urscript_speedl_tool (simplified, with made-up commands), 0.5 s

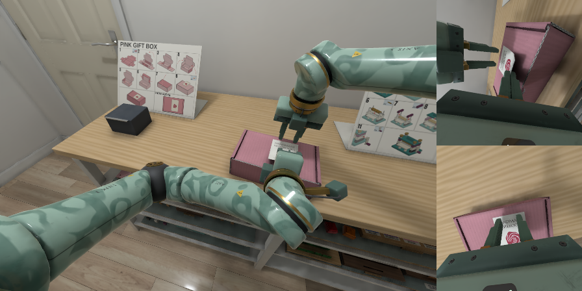R 209 302 374, 8 97 22, 93 1 -38, 30. L 167 315 286, 34 41 84, -13 91 -40, 0. Base. Head 20 42. Camera 408, 0 67 74, 100 0 0

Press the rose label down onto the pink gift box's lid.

right: speedl(in_tool([-0.012, 0.000, 0.036, 0.00, -0.01, 0.00]), a=5)
right: rq_move(185)
left: speedl(in_tool([0.000, 0.000, -0.014, 0.00, 0.00, 0.00]), a=5)
left: rq_move(216)
set_base([0.000, 0.000, 0.000])
set_head([0.00, 0.00])
